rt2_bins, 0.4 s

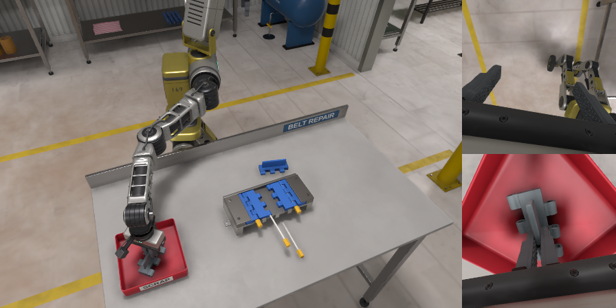R -175 -733 40, 0 0 -100, -91 42 0, 7. L 294 416 345, 0 0 -100, 0 -100 0, 110. Base. Camera 23 -1255 985, 8 70 -71, 99 -12 0

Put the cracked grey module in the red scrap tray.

0 128 128 129 128 128 128 158 128 128 128 128 128 128 0 128 128 128
